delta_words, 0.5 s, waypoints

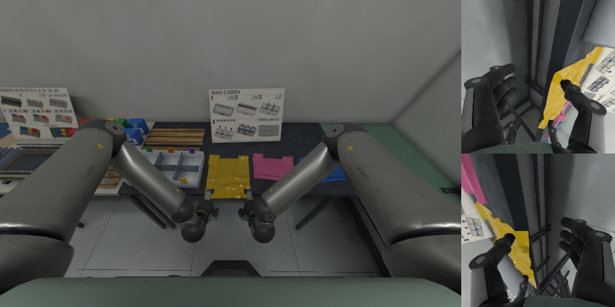R 72 693 306, -13 69 71, 0 72 -69, 78, tips 0 -50 145, 23 45 146, 0 45 146, -23 45 147. L -87 691 305, 14 69 71, 0 -71 70, 76, tips 0 49 145, 23 -45 147, 0 -45 147, -23 -46 147. Base. Head 0 49. Camera 1430, 0 75 66, 100 0 0

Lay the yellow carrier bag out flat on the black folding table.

R right 3 up 19 away 28 tipnear 1 close 15t500502500i500485500m500485500r500486500 L right 3 up 19 away 28 tipnear 1 close 13t500500500i500514500m500514500r500514500 B500500500
